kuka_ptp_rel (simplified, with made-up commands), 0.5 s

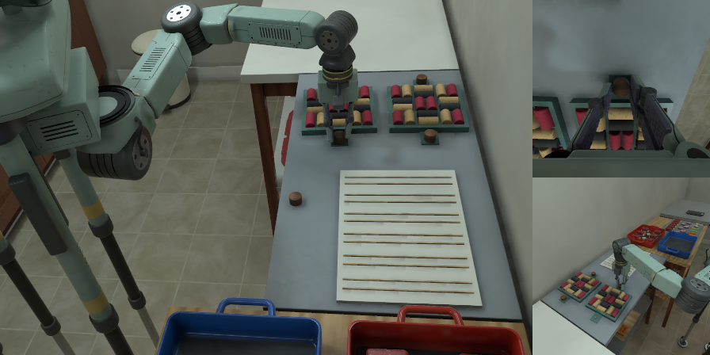R joints -62 101 83 105 78 94 65, 705 70 34, 0 0 -100, -94 33 0, 27. Torso joints 617. Base. Camera 372 -874 795, 12 74 -66, 96 -25 -11

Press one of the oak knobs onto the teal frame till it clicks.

PTP_REL {A1 0.00, A2 0.16, A3 -0.22, A4 -0.04, A5 -0.18, A6 0.15, A7 0.00}
GRIP(20.0)
